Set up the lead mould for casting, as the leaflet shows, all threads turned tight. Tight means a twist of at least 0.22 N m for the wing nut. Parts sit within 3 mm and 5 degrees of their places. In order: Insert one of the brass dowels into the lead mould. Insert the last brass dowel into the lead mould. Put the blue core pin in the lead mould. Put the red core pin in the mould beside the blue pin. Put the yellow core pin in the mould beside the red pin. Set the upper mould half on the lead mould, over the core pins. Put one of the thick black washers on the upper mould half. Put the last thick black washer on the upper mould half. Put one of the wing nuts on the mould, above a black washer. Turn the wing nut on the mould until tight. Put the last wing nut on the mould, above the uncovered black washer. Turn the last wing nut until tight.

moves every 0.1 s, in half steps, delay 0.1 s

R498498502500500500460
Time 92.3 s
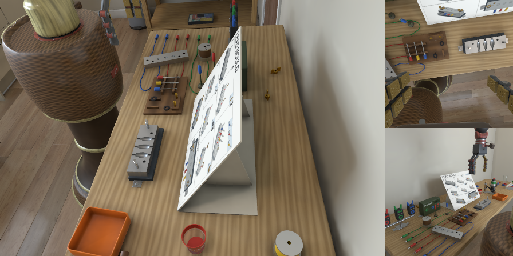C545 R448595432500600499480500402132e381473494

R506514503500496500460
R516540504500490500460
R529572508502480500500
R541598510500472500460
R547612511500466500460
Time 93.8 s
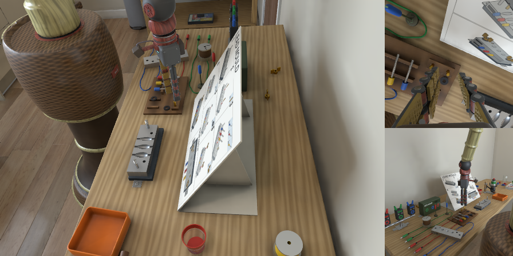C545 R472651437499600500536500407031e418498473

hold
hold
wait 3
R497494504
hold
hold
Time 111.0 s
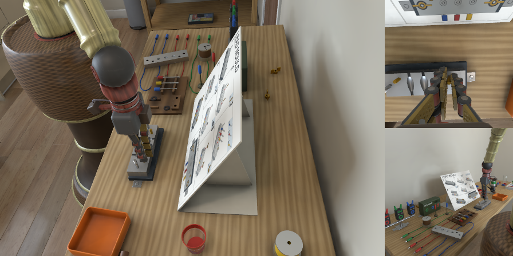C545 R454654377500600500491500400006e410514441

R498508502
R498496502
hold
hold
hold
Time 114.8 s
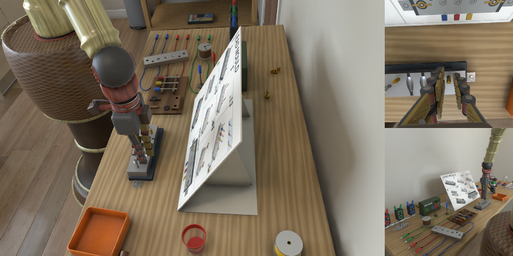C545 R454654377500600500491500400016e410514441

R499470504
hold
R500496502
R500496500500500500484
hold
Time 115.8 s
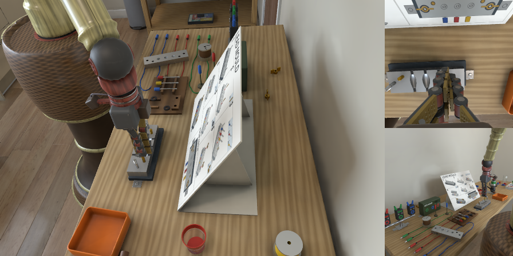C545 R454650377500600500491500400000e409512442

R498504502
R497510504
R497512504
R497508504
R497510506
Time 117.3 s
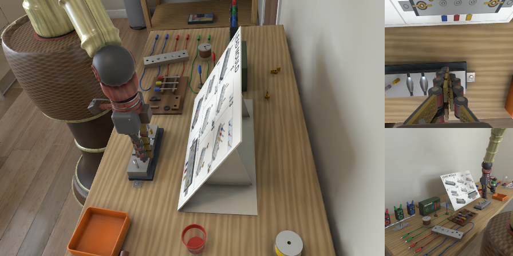C545 R454654377500600499491499400000e410514441

hold
hold
R495518509
R495504505
R497488504
R499472508
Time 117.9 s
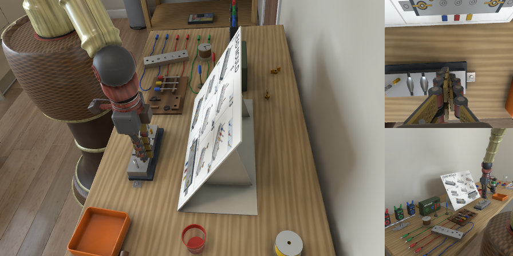C545 R454654377500600500491500400000e410514441

R497448532
R494434566500500500522
R493442600
R493464620
R491482628
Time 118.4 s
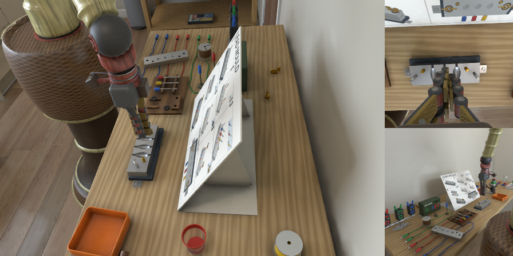C545 R453643394500600499491499400002e406501454

R493488628
R493494628
R493496630
R493498630
R493502630
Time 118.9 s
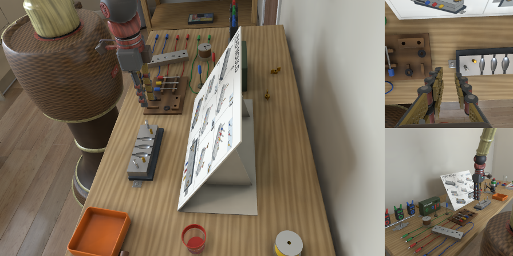C545 R452642426500600499491499400022e403491472

R493510630
R492516626
R491526614
R494536596502500500500
R496540566
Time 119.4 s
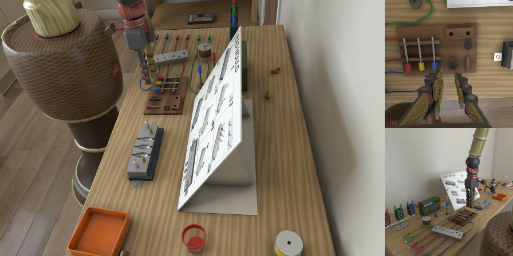C545 R450647456500600499491499400022e404489485

R497536534
R499522510
hold
hold
R498496502
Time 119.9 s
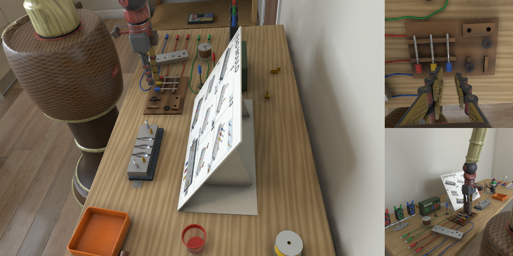C545 R450652460500600500491500400022e407491485

hold
R498508502
R498530500
R498542500
R498540500
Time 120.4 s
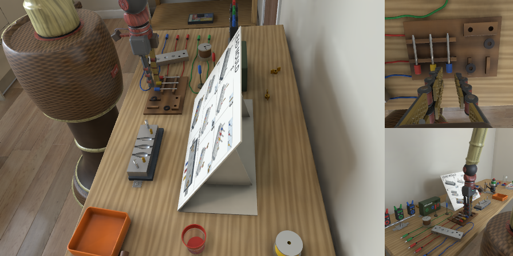C545 R450658460500600500491500400022e411495483

R498526500498500500478
R496512501
R498502502
R498498500500500498500
R498498500
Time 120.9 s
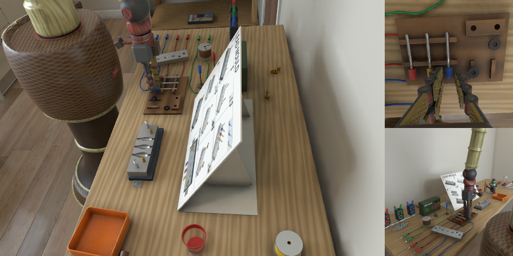C545 R450662460500600499491499400021e413497481

hold
hold
hold
hold
R498484502
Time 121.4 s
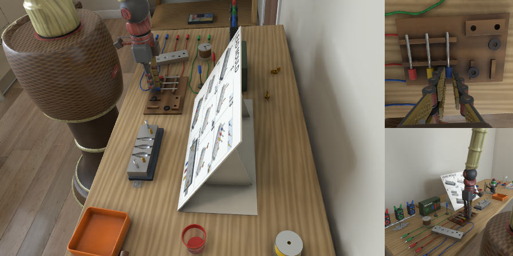C545 R450662460500600500491500400012e413497481

R498470498
R496442485
R491426466
R486426433
R479442406
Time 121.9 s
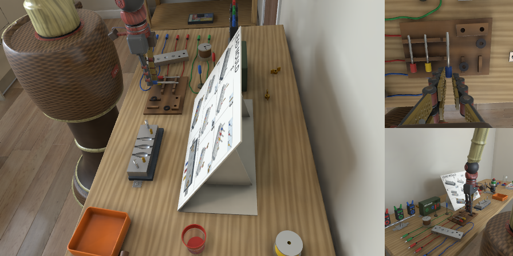C545 R449648453501600500491500400011e404489483

R478464388
R475480381
R475492379
R473496381
R473498381
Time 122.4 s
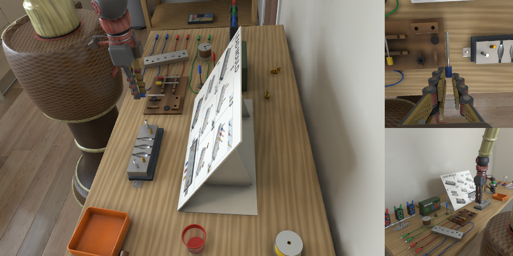C545 R443644424500600501491501400011e400491470

R475502383
R477516398
R482530416
R487536448
R494532475
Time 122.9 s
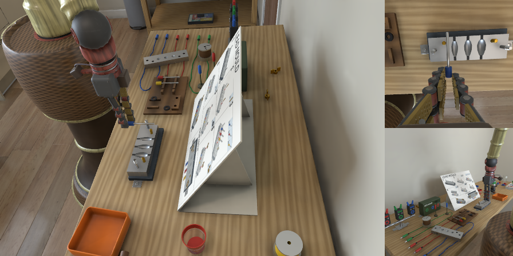C545 R439648401500600501491501400011e400497457

R497520495
hold
hold
hold
hold
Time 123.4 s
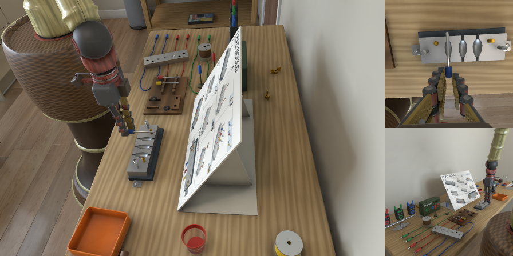C545 R438651399500600499491499400011e401501454

R498512500500498500500
R498524502
R498528502500498500500
R498518502
R497514504
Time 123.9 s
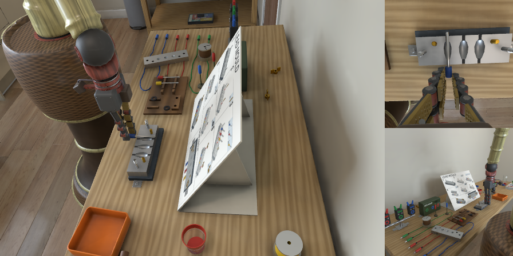C545 R438656399500600500492500400011e402503452

R497510504
R498506502
hold
R500496502
hold
hold
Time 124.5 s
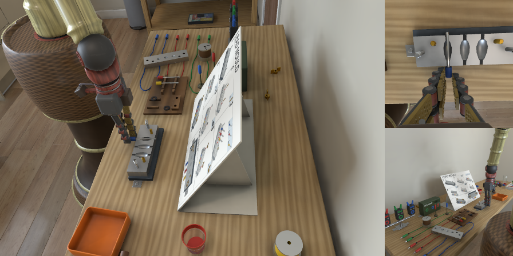C545 R438659399500600500492500400011e403505451

hold
R498496502500500500510
R498496502500500500507
hold
hold
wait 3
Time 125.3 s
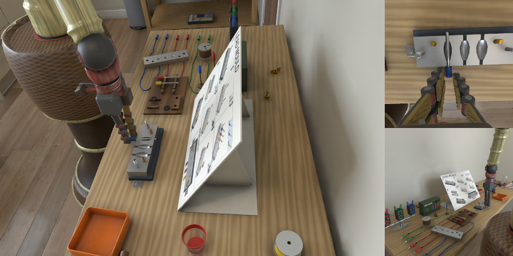C545 R438659399500600500492500400018e403505450

hold
R498484502
R499468506
R504448529
R508442558500500500504
R513454589
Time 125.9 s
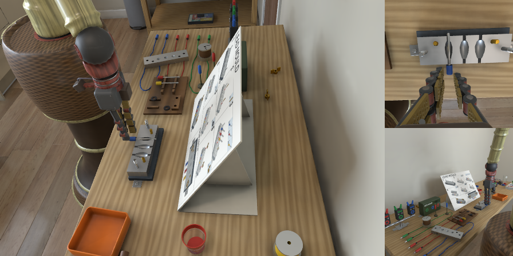C545 R439652402500600500492500400018e401499457

R516474610
R519490620
R521494618
R519498618
R517498620
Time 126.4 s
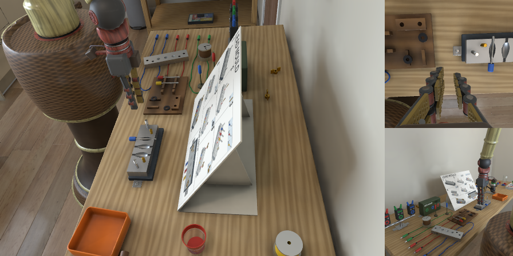C545 R444647430500600499492499400019e401491473

R519498620502502498500
R519498620
R519500620
R519500618502500500500
R517506608
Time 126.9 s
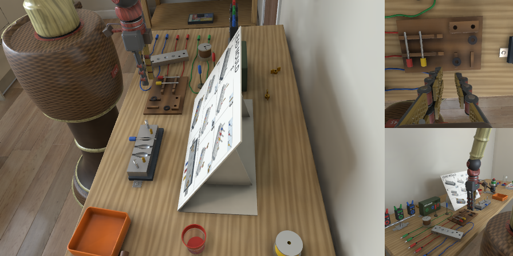C545 R449648460500600499491499400022e403488488

R515516591
R509522562
R505524535
R502516512
hold
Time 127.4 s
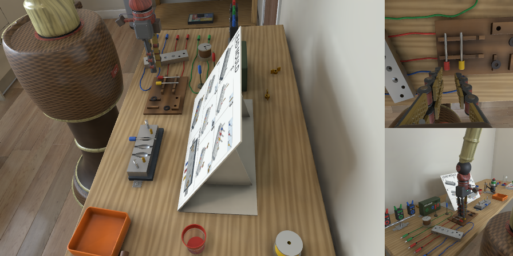C545 R452652477500600499491499400022e408490494

hold
hold
hold
hold
hold
hold
